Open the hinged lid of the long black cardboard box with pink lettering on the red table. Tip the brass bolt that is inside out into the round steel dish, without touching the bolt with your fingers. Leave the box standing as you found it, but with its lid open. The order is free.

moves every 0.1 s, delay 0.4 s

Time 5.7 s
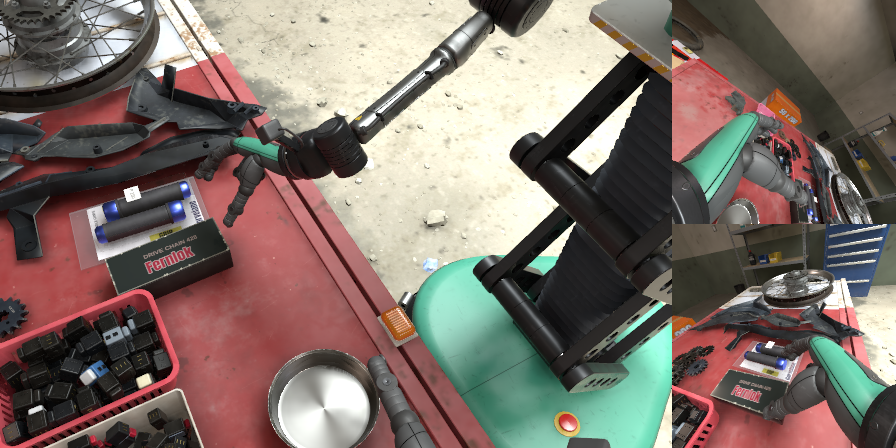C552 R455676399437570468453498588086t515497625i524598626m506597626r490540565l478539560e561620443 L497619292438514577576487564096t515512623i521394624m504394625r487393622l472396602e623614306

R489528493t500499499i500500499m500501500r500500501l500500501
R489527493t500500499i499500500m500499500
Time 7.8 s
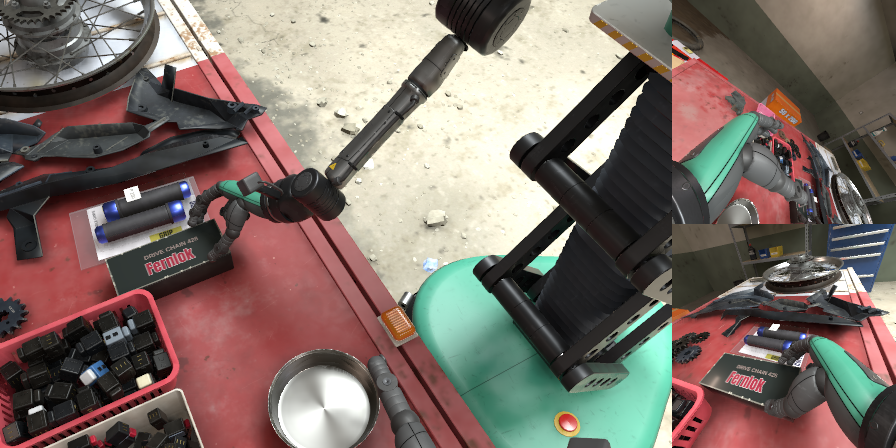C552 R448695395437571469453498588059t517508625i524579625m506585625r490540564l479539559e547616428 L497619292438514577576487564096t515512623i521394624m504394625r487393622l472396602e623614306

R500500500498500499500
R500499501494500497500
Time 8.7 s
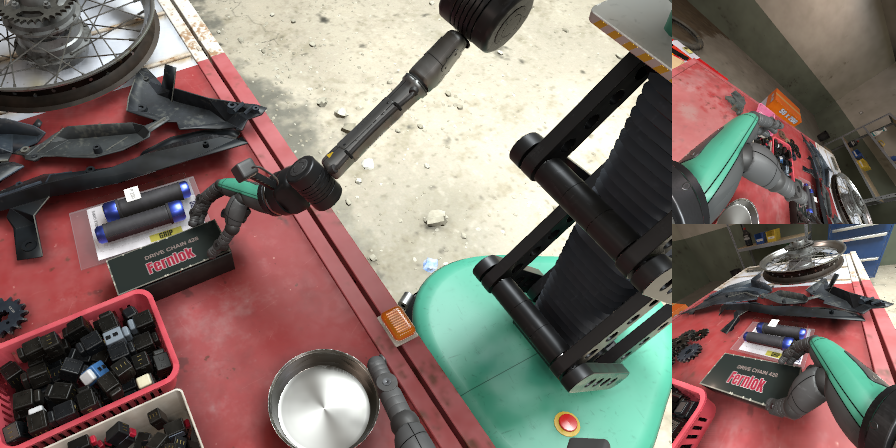C552 R448695395441570460454512588058t516508625i524577625m507584626r490541560l479540555e550617433 L497619292438514577576487564096t515512623i521394624m504394625r487393622l472396602e623614306

R497496506481499490500t500505500
R497497506481499490500
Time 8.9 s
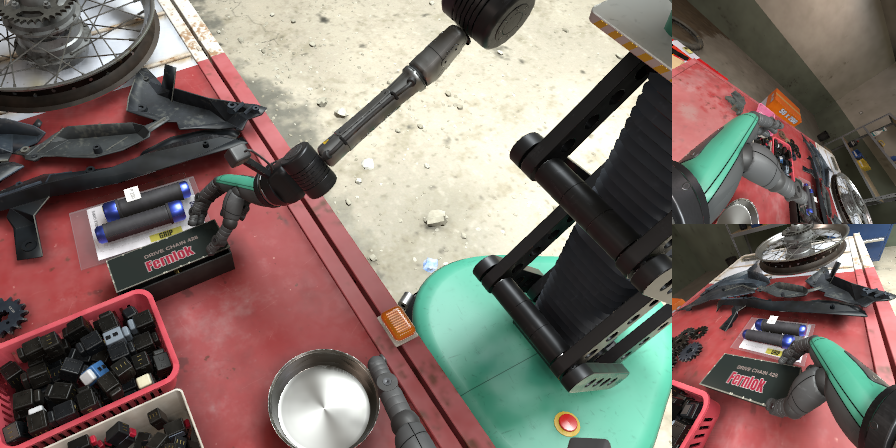C552 R448694396444570455455521587058t516508624i524577625m507584626r490541560l479540555e550618434 L497619292438514577576487564096t515512623i521394624m504394625r487393622l472396602e623614306

R497497506481500490500
R497498506482500490500
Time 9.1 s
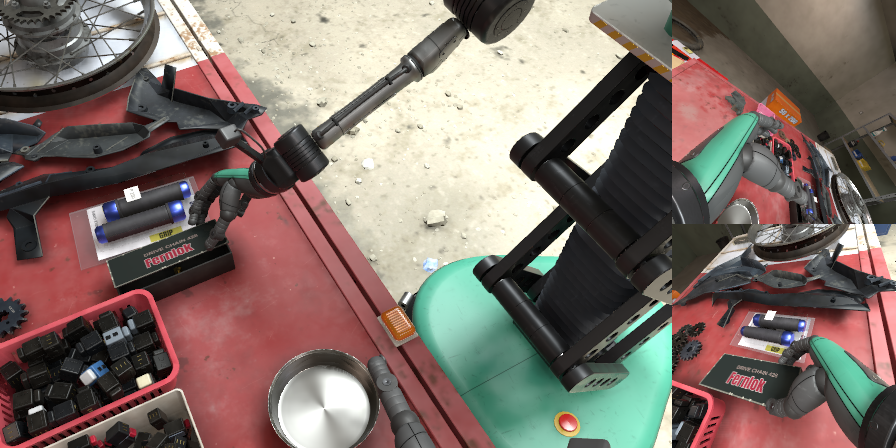C552 R447693396450566444457537582058t516508624i524577625m507584626r490541560l479540555e550617440 L497619292438514577576487564096t515512623i521394624m504394625r487393622l472396602e623614306

R497498507482500490500
R497499507481500490500
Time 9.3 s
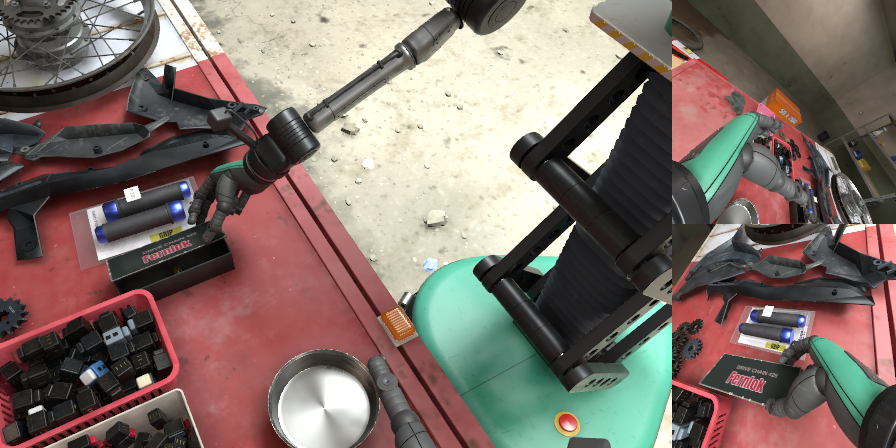C552 R447692397454561435460551576058t516508625i524577625m507584626r490542560l479540555e549616444 L497619292438514577576487564096t515512623i521394624m504394625r487393622l472396602e623614306

R497500507481500490500
R497501507481500490500
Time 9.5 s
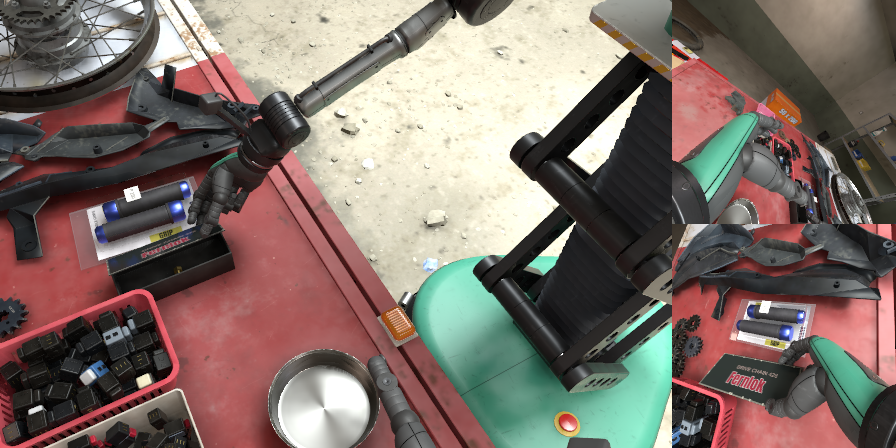C552 R446691398458555428464563569058t516507625i524577625m507584626r490542560l479540555e547615447 L497619293438514577576487564096t515512623i521394624m504394625r487393622l472396602e623614306

R497501507482500490500
R497501506485500492500
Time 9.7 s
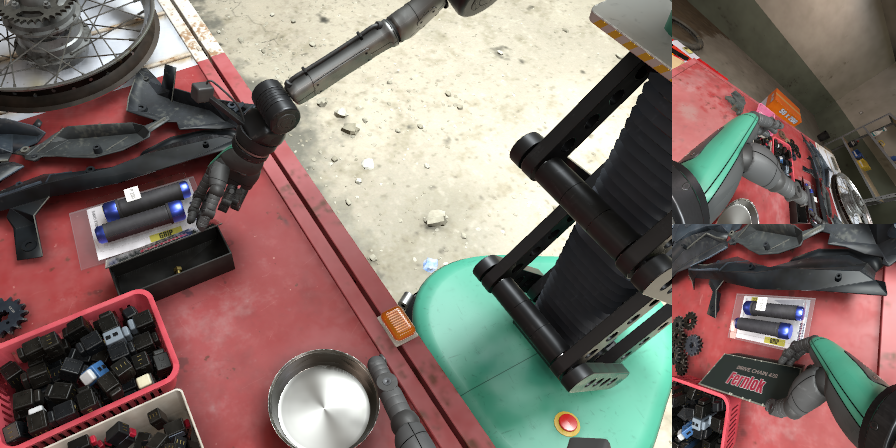C552 R446691399461549422468573561059t516507625i524577625m507584626r490542560l479540555e544613450 L497619293438514577576487564096t515512623i521394624m504394625r487393622l472396602e623614306

R499500503491499496500
hold
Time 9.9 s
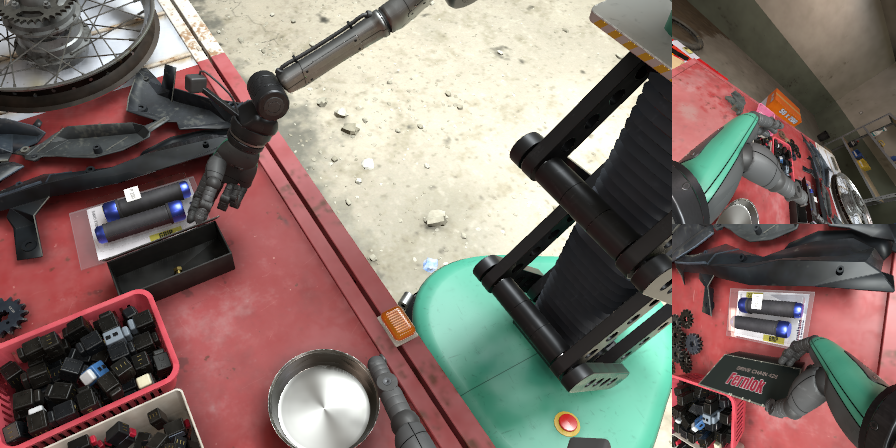C552 R445690401464540416474582550059t516506625i524577625m507584626r490542560l479540555e541612451 L497619293438514577576487564096t515512623i521394624m504394625r487393622l472396602e623614306

R501500499t499507500
hold
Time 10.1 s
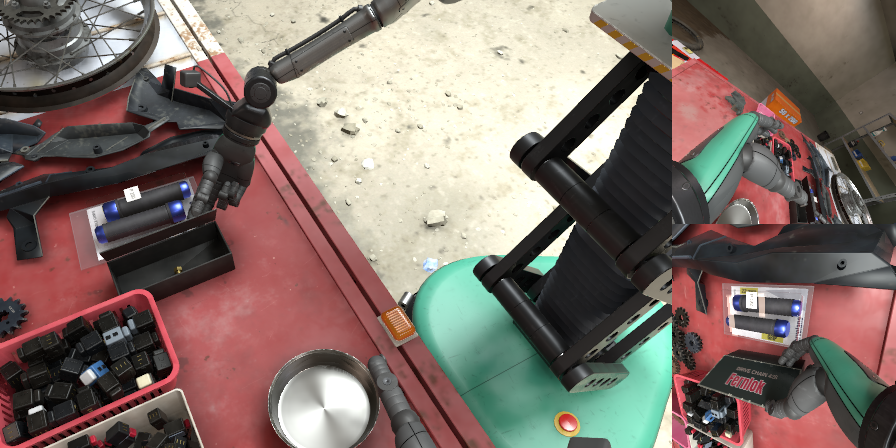C552 R444690402467532411480589540059t516506624i524577625m507583626r490542560l479540555e538610449 L497619293438514577576487564096t515512623i521394624m504394625r487393622l472396602e623614306

R500499499t499506500i500502501m499498500
R500495499t499499500i500509501m499504500r500500502l500500501
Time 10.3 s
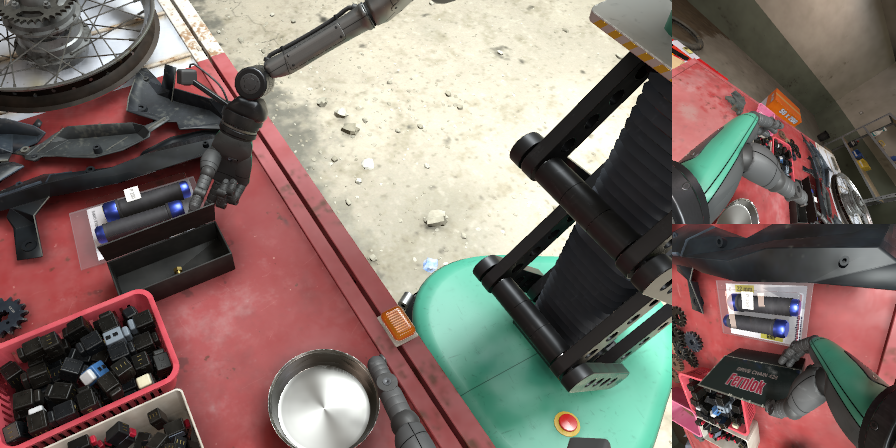C552 R444690403467528410481592535059t516506624i524577625m507582625r490542560l479540555e538610449 L497619292438514577576487564096t515512623i521394624m504394625r487393622l472396602e623614306

R501492499502500500500t499492500i500516501m500512500r500498504l500500502
R503491499506501502500t500488500i500517500m500515500r500499503
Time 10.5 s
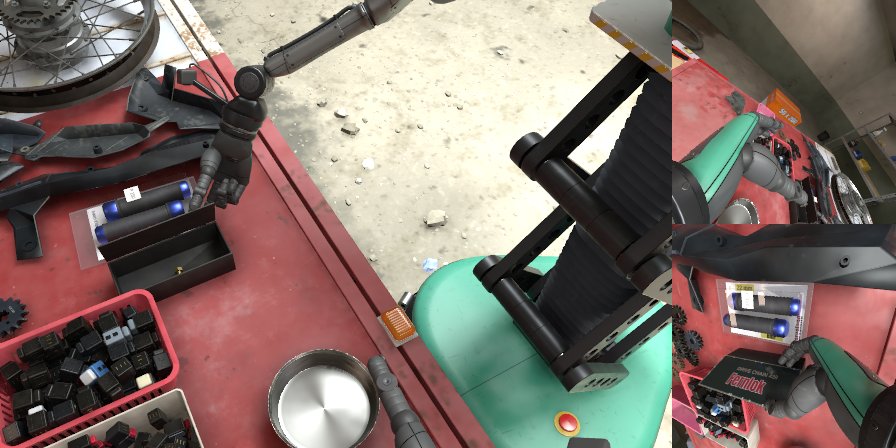C552 R444690402468528410481592535058t516507625i524577625m507582625r490542560l479540555e538610449 L497619293438514577576487564096t515512623i521394624m504394625r487393622l472396602e623614306

R505495498511501506500t500490500r500500502l500500502
R507499495517500510500i500505499r500500502
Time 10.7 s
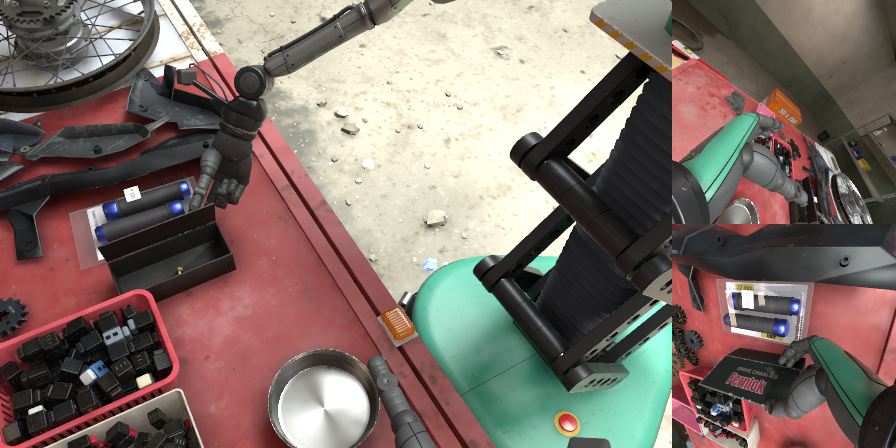C552 R444689402468528410481592535059t515508625i524581626m506583626r490542560l479540555e538610449 L497619292438514577576487564096t515512623i521394624m504394625r487393622l472396602e623614306

R508503493522500512500l500500502
R508506492524500512500m500501500r500500502
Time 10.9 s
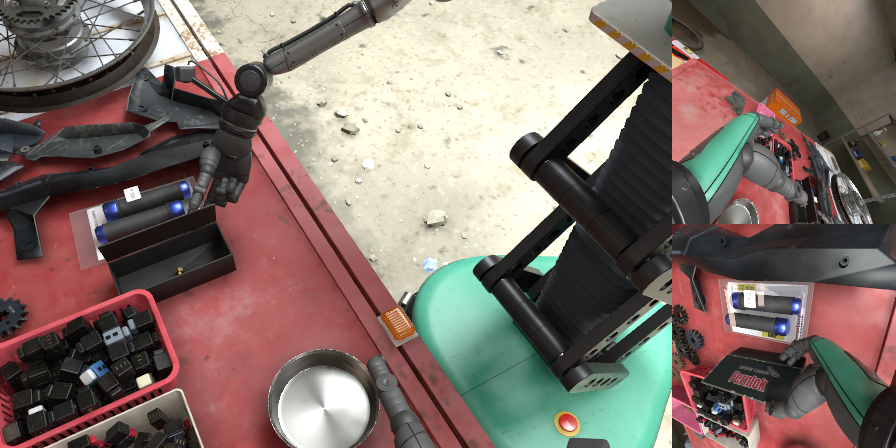C552 R445688402467531411481590539078t515500625i524593626m506593626r490540563l478540556e540611452 L497619292438514577576487564096t515512623i521394624m504394625r487393622l472396602e623614306

R507508492524501512500
R507510491524501513500r500500501l501499501e514511476
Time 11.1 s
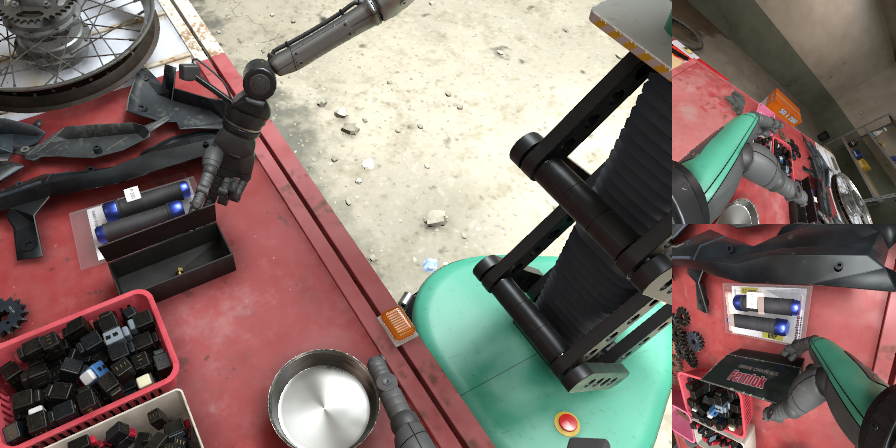C552 R446688402465539415475584549087t515496625i524597626m506597626r490541564l478540557e543612454 L497619293438514577576487564096t515512623i521394624m504394625r487393622l472396602e623614306

R506512489524501513500e511509471
R504513488524501513500
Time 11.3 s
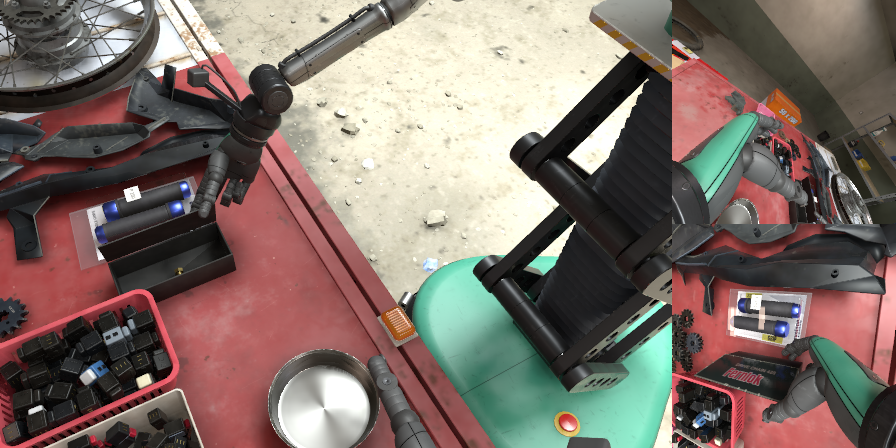C552 R448689400462550422468572562088t515495625i524598625m506598626r490540565l478540558e546613453 L497619293438514577576487564096t515512623i521394624m504394625r487393622l472396602e623614306

R502514487524501513500
R502516487525501512500
